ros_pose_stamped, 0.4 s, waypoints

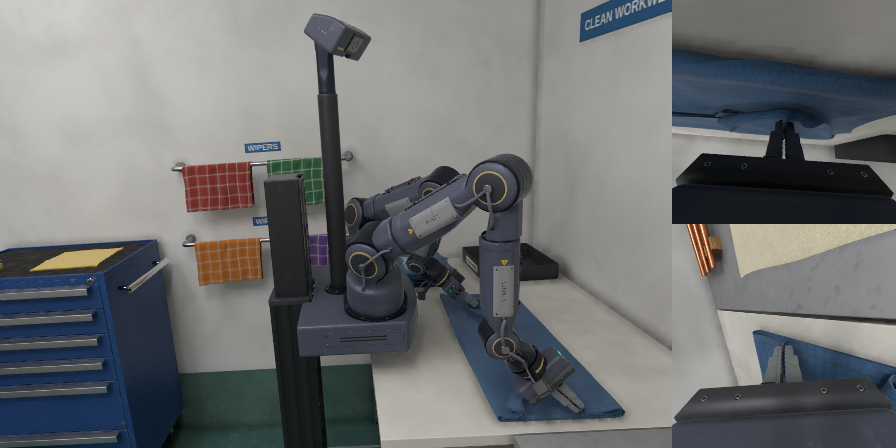R 448 -376 826, 71 0 -71, -71 0 -71, 3. L 383 129 841, 74 0 -67, 0 100 -1, 4. Base. Camera 11 -1197 1420, -3 97 -22, 100 2 -7
right_pose: {position: {x: 0.4477, y: -0.3759, z: 0.8263}, orientation: {x: -0.654, y: 0.654, z: -0.268, w: 0.272}}
right_gripper: {position: 0.0032}
left_pose: {position: {x: 0.3828, y: 0.1293, z: 0.8410}, orientation: {x: -0.001, y: 0.915, z: -0.002, w: 0.404}}
left_gripper: {position: 0.0035}
base: {forward: 0.0000, left: 0.0000, turn_left: 0.000}

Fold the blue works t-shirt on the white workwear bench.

right_pose: {position: {x: 0.4485, y: -0.3762, z: 0.8281}, orientation: {x: -0.654, y: 0.654, z: -0.267, w: 0.271}}
right_gripper: {position: 0.0132}
left_pose: {position: {x: 0.3821, y: 0.1292, z: 0.8409}, orientation: {x: -0.001, y: 0.915, z: -0.002, w: 0.404}}
left_gripper: {position: 0.0135}
base: {forward: 0.0001, left: 0.0000, turn_left: 0.000}
